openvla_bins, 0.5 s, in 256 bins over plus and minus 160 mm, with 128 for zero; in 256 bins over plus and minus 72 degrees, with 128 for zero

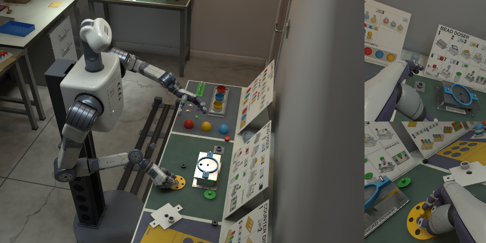R -34 279 1802, 73 31 61, 33 62 -71, 7, tips 15 32 125, 15 64 126, 6 43 74, -10 40 66, -21 39 60. L 51 -44 1905, 13 97 -23, -98 10 -15, 96, tips 15 19 120, 21 -113 120, 4 -113 121, -13 -113 118, -28 -111 98. Base. Camera 1405, 2 -76 -64

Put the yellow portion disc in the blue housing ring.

128 128 128 128 128 128 0 128 132 127 129 123 127 128 128 128 128 128 128 128 128 128 128 128 128 128 128 128 255 128 128 128 128 128 128 128 128 128 128 128 128 128 128 128 128 128 128
